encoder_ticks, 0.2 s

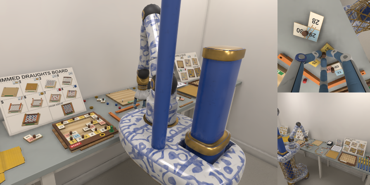R joints 27 30 -1 137 2 13 -140, 335 -143 27, 0 0 -100, -36 93 0, 16, tips 0 -15 147, 14 8 147, -15 8 147. Torso joints 552. Base. Camera -388 562 542, 68 -64 -36, -67 -74 3
2352,2390,2038,3603,2072,2201,450,16,0,-15,147,14,8,147,-15,8,147,552,0,0,2048

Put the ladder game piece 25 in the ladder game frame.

2353,2393,2039,3605,2071,2194,451,7,0,-11,147,11,6,147,-10,5,147,552,0,0,2048
